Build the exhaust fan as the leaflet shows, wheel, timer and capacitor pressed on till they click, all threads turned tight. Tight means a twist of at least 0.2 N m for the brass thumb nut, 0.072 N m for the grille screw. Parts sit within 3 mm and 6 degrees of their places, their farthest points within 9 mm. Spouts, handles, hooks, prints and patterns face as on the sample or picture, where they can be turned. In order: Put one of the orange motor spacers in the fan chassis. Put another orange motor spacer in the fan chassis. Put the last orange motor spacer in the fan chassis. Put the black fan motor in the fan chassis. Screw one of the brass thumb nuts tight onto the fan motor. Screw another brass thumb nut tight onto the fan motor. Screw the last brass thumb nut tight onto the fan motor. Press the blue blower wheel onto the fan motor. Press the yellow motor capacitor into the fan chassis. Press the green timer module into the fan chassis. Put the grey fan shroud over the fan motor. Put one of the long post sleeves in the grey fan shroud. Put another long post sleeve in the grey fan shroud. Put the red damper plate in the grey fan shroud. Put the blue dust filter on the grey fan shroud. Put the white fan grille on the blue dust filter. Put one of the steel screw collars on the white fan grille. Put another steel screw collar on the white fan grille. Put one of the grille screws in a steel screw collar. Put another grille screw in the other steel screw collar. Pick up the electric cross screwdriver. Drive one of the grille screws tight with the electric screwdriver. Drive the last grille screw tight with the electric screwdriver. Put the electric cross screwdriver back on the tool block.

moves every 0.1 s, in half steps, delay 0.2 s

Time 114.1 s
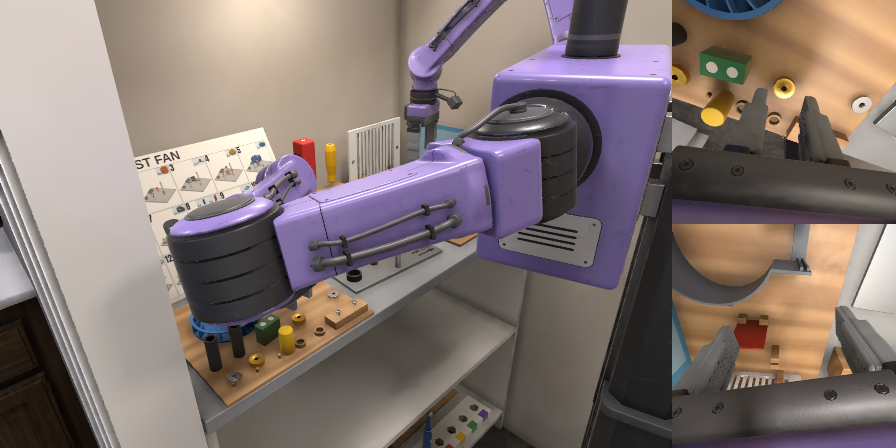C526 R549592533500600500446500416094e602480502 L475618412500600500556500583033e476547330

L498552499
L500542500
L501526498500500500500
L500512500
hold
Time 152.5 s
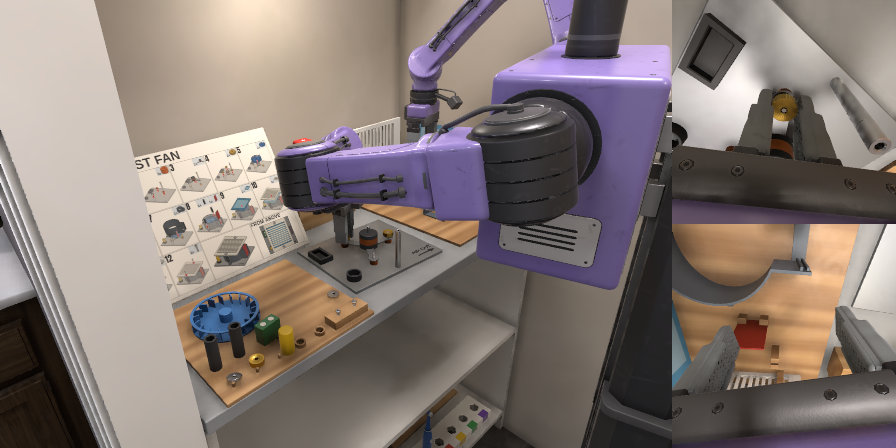C526 R549592533500600500446500416094e602480502 L496625482500600500549500587024e487555401

L500500500500650500500
L501500498500622500500
L500500500500592500500e504514498
L500500500500482500500
hold
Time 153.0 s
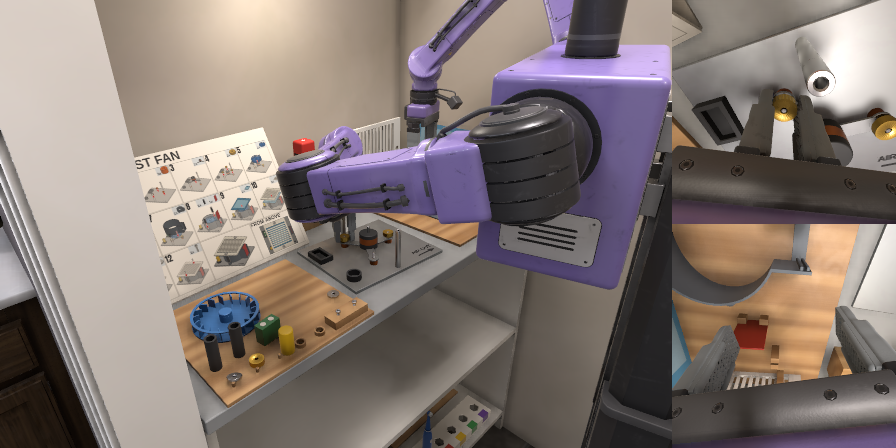C526 R549592533500600500446500416094e602480502 L496625482500600500599500510023e487559400

hold
hold
hold
L500500500500494500510
hold
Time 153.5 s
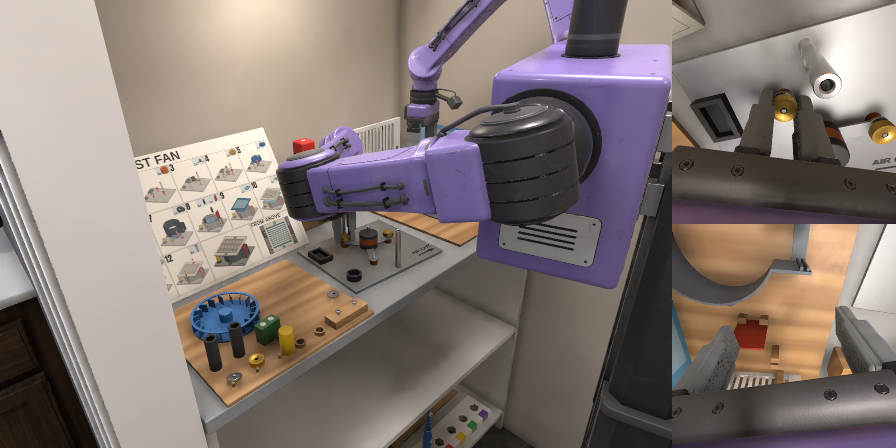C526 R549592533500600500446500416094e602480502 L496625482500600500598500522023e487559400

hold
hold
hold
hold
L501486498
L501472498500496500500
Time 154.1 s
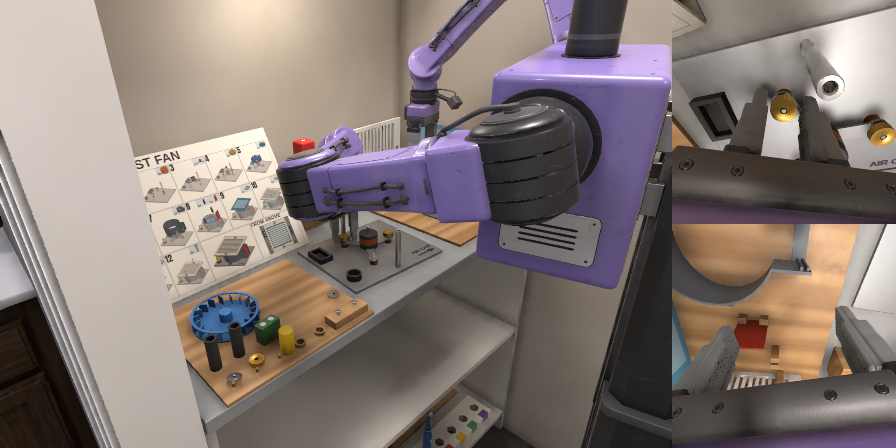C526 R549592533500600500446500416094e602480502 L496625482500600500597500524033e487558400

L498460496500484500500e490484493
L497458490500472500500
L491464474500462500500
L486472458500456500500
L477482442500452500500
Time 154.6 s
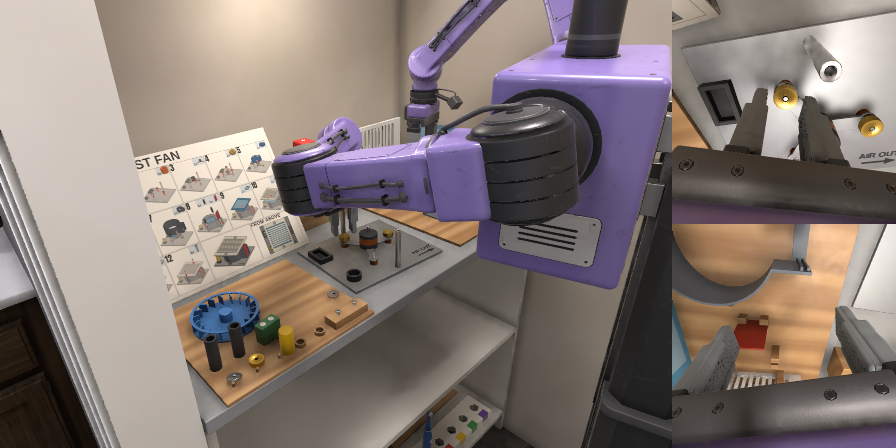C526 R549592533500600500446500416094e602480502 L496619482500600500594500533033e486556399

L475486435500450500500e461482438
L475488431498448499500e463484434
L475490431498448499500e468488435
L475488431498450499500
L475488431500450500500
